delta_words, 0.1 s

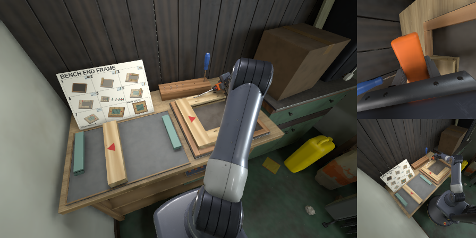R 268 581 789, -6 67 74, 41 69 -59, 42. Base. Head -20 49. Camera 680, 0 75 66, 100 0 0

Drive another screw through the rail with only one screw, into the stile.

R left 9 down 5 near 3 tipnear 1 close 10 B500500500 E501499
